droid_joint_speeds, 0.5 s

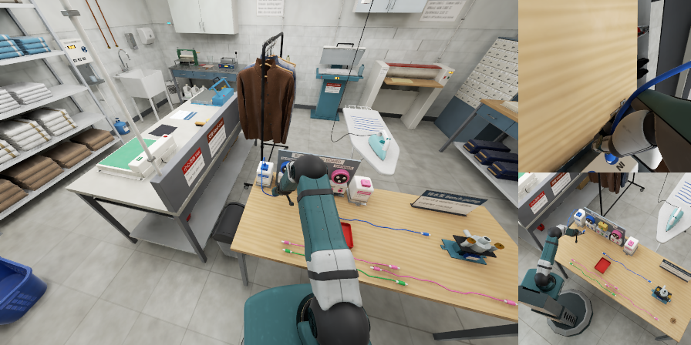R joints 0 61 92 -10 -93, 706 -34 899, 52 -60 -61, 34 80 -50, 0, tips 13 42 125, 17 50 125, 6 45 63. Torso joints 769. Base. Camera 22 167 1726, 72 -5 -69, -7 -100 0

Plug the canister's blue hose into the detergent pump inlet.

[0.10, -0.02, 0.08, -0.06, 0.61, 1.00, 0.000, 0.000, 0.000, 0.000, 0.000, 0.000, 0.000, 0.000, 0.000, 0.000, 0.000, 0.000, 0.000]
